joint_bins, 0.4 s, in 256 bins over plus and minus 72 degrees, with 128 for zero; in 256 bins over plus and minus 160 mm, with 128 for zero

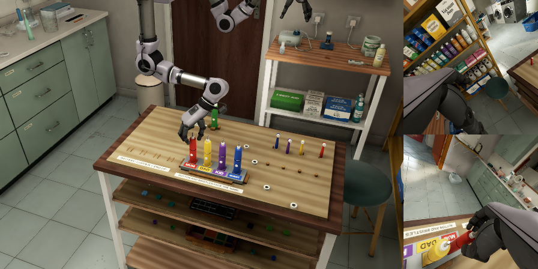R joints -7 3 91 -23 -111 134, 268 -379 149, 0 0 -100, -74 -67 0, 32, tips 14 23 124, 23 71 126, 5 70 125, -12 42 58, -28 39 53. L joints 24 2 120 2 -107 1, 520 278 461, 0 0 -100, -100 0 0, 96, tips 15 12 123, 26 -105 124, 5 -106 125, -16 -106 122, -40 -102 103. Torso joints 781. Base. Camera 679 -1402 953, -28 77 -58, 94 35 0

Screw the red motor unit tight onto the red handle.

106 124 143 105 176 66 90 129 129 128 127 127 128 128 128 128 128 127 132 128 127 130 128 128 128 128 128 128 255 128 128 128 128 128 128 128 128 128 128 128 128 128 128 128 128 128 128 128
